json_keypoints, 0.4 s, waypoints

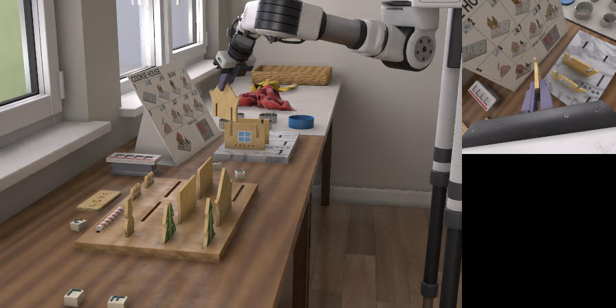R 742 -216 231, 43 -40 -81, -68 -74 0, 7. Base. Camera 327 1552 511, 21 -94 -26, -98 -22 0
{"arm": {"points": [690.2, -168.2, 327.7, 751.2, -206.3, 230.7, 733.0, -226.0, 230.7]}, "base": [0.0, 0.0, 0.000]}

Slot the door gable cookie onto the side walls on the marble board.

{"arm": {"points": [673.0, -214.5, 333.6, 710.5, -275.8, 236.6, 684.7, -285.8, 236.8]}, "base": [-0.1, -0.1, 0.000]}
